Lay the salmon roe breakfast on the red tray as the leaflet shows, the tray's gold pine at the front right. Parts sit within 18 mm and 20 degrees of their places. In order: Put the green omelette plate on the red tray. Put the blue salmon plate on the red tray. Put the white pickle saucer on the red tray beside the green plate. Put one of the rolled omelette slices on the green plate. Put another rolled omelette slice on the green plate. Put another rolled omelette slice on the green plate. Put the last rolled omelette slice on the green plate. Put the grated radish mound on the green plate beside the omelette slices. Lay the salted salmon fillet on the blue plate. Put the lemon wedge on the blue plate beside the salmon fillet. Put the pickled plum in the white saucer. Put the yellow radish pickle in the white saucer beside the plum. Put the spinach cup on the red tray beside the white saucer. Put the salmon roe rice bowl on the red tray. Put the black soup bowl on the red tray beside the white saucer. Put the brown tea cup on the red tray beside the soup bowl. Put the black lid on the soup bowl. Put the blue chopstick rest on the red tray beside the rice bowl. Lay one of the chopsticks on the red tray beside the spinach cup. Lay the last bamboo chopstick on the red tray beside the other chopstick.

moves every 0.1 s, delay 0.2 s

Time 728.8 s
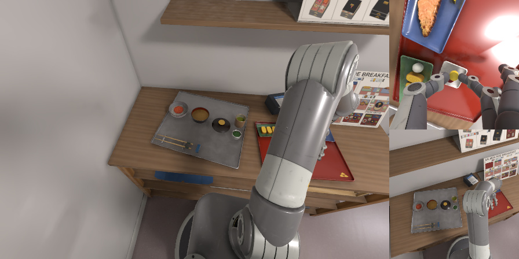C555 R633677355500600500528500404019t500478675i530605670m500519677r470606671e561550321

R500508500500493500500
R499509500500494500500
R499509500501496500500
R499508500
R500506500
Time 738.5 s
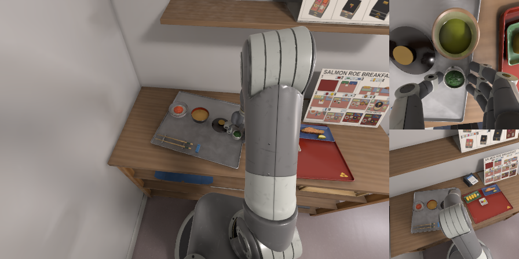C555 R557683371500600500595500468054t500464675i530541678m500541678r470542678e531540311

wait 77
R497499501
R497498501
Rr500496499
hold
hold
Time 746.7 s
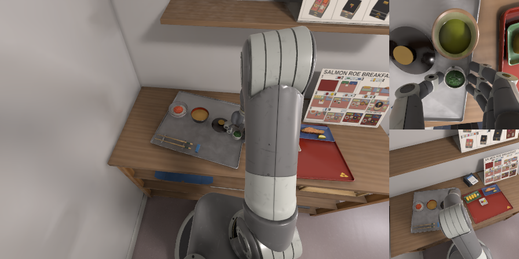C555 R557683371500600500595500468053t500465675i530541678m500541678r470541678e531540311

hold
hold
hold
hold
hold
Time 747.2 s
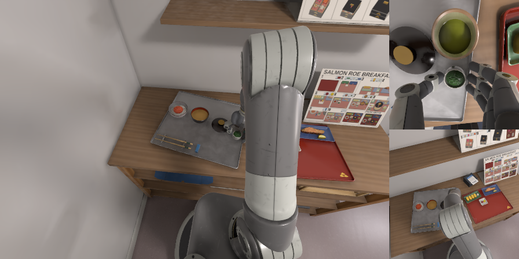C555 R557683371500600500595500468053t500465675i530541678m500541678r470541678e531540311

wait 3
R498497500
R498496500
R499497500t500504500i500494500m500494500r500494500
Rt500505500i500495500m500495500r500495500
Rm500495500r500495500
Rt500505499i500496500m500494499r500496500
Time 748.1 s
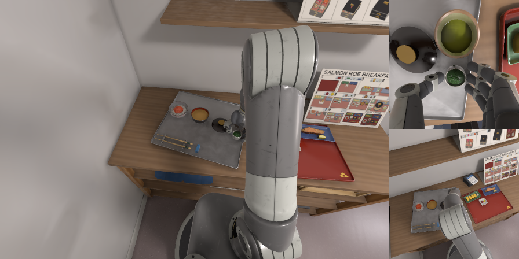C555 R557682371500600500595500468049t500466675i530537677m500537678r470537677e532540310

Rt500505499i500496500m500493499r500496500
R500500500t500506499
Rm500492499r500498500
Rt500506499i500498500r500498500
R500499500
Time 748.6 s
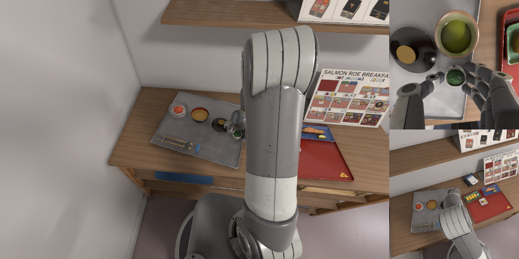C555 R557682371500600500595500468045t500468675i530530677m500536678r470530677e532540310

R500495500t500506499m500491499
R502489499i500499500r500499500
R510482495
R521479489
R536483482500499500500
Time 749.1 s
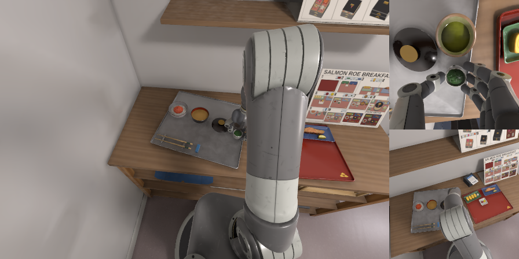C555 R558679371500600500595500468045t500468675i530528677m500537679r470528677e532539308

R548490477500498500500
R554496473499498500500
R556499472499498500500
R556500472500498500500
R556500472500498499500
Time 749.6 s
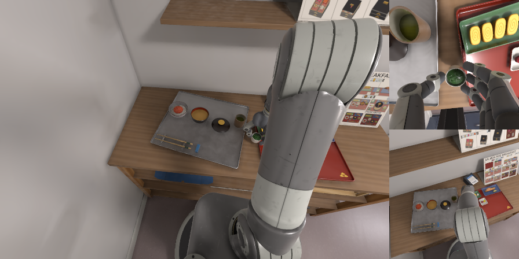C555 R581672359500600500596500470045t500468675i530528677m500537679r470528677e541534301

R556500472500498499500
R555500472500498500500
R552500474500498500500
R546500477500498499500
R534504483
